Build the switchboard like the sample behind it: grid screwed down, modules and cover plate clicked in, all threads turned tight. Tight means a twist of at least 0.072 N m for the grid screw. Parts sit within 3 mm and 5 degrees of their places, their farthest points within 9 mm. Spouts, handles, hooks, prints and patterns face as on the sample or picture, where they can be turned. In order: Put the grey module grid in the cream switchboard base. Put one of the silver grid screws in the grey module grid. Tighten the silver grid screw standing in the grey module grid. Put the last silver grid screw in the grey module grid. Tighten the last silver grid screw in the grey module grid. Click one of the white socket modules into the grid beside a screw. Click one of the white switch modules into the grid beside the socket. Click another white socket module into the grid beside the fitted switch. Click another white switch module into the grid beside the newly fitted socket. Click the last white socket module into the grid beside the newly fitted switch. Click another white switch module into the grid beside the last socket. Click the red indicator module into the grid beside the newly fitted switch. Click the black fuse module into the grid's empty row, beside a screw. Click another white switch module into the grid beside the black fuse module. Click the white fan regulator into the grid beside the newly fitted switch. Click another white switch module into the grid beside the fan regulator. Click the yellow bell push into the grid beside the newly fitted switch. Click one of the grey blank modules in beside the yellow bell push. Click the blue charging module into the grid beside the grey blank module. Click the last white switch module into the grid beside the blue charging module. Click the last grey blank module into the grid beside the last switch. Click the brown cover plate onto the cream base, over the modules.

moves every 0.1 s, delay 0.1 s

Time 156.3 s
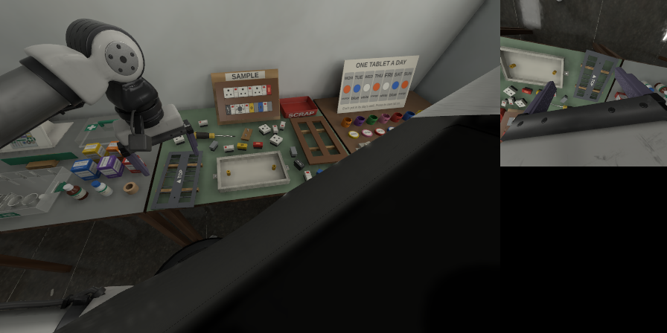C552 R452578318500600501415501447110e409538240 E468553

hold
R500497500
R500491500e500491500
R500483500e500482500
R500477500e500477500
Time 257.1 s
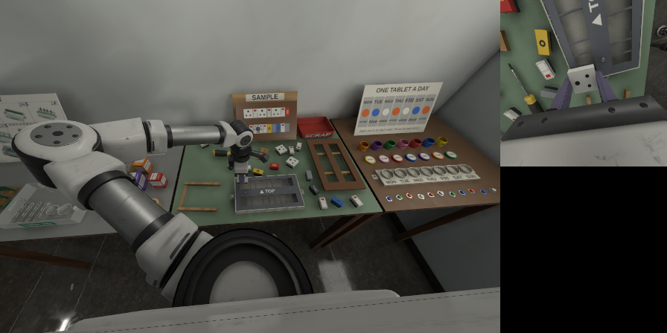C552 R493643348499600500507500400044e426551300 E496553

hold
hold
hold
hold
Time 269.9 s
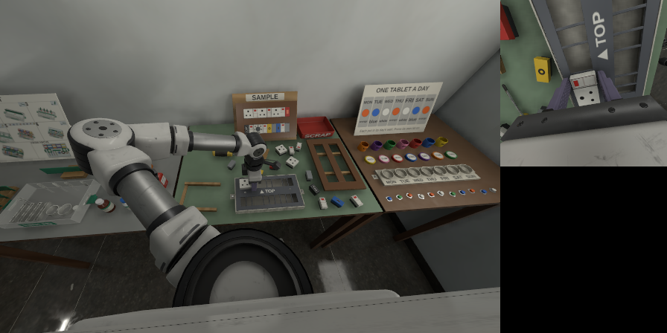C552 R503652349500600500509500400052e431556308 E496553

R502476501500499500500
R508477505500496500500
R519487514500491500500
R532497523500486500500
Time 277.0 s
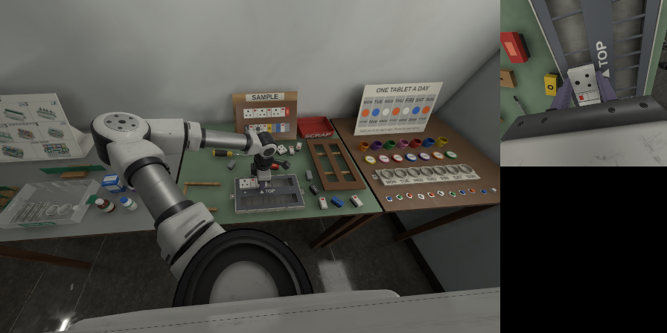C552 R511653350500600501508501400044e436558315 E496553

hold
R500500500500500500510
R500500500500500500508
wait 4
R500498500
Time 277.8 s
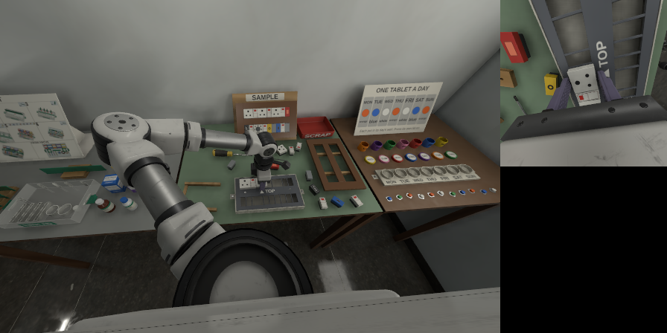C552 R511653350500600501508501400052e436558315 E496553

R500492500
R500484500499500500500
R502476500
R507476498
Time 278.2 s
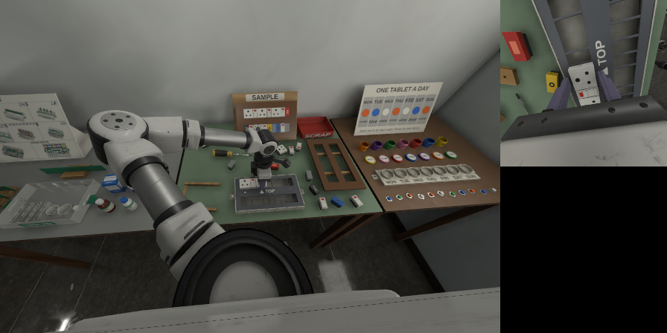C552 R511649350500600500508500400052e436556314 E496553

R518486493500501500500
R531496489
R545501484500501500500
R554502480500502500500
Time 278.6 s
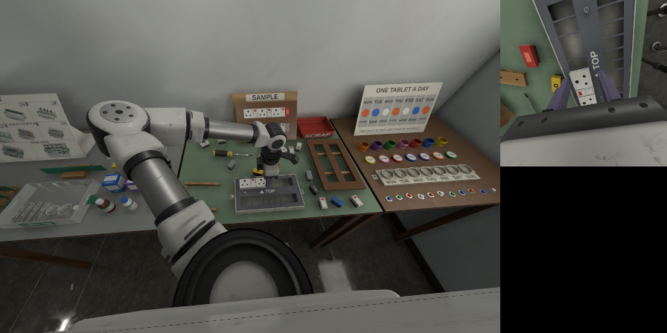C552 R522643346500600500507500400052e443553320 E496553

R558502479
R558502479500502500500
R558502479
R558502479500502500500
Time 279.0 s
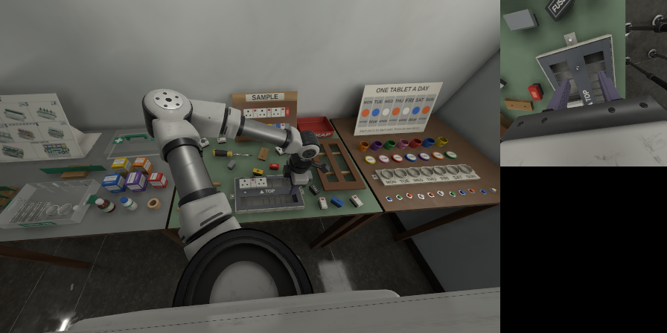C552 R543643338500600500504500400052e459554330 E496553

R556503480
R550504482
R537508486501501499500
R523510491
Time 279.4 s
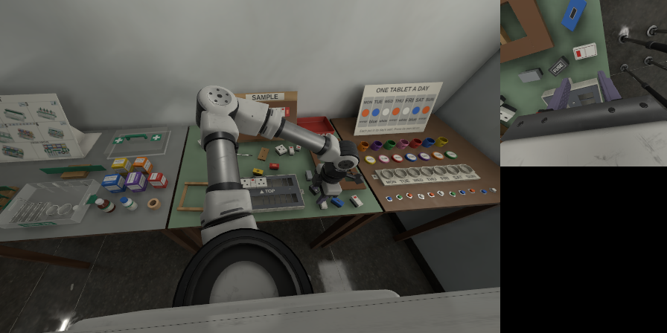C552 R567645330500600500503500400052e482558339 E496553

R510508496500501500500
R503505499
hold
hold
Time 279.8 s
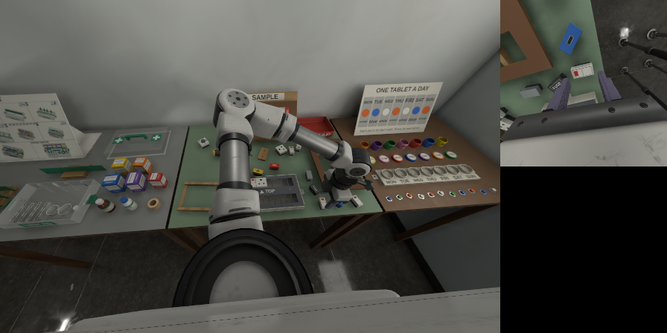C552 R574648327500600500501500400052e489560341 E496553

hold
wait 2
R501505501
R502511501
R502517501
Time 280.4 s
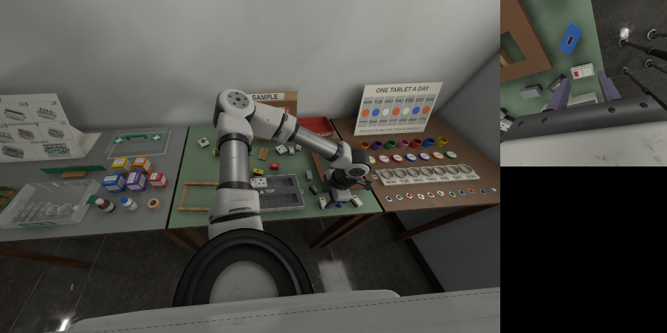C552 R574650328500600500501500400052e490562341 E496553

R501519500
R500514500
R500506500500500499460
R500501500500500499460
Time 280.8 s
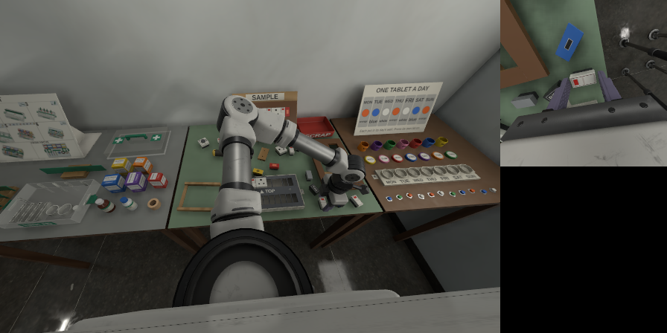C552 R574656328500600500501500400052e491565341 E496553

R500500500500500500460
hold
hold
hold
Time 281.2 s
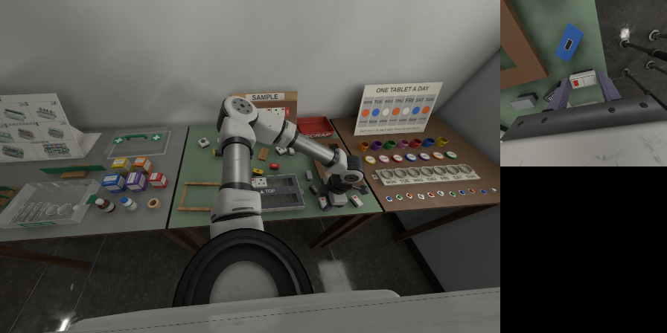C552 R574656328500600500501500400052e491565341 E496553

hold
R500500500500500500460
R500499500500500500490
R500494500500500500490
